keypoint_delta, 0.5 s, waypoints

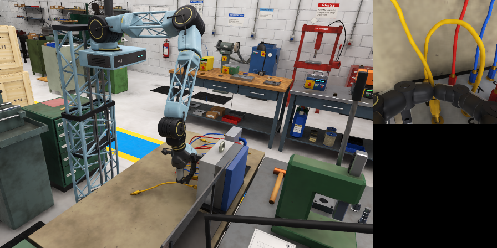R 52 651 910, 32 93 18, 48 -32 81, 0, tips 0 -14 159, 30 106 171, 0 7 161, -30 105 170. Base. Camera 746, 2 40 92, 100 -5 0

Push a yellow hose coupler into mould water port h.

R503492499499501497503498504t500504498i500504497m500494496r500505498 B500500500
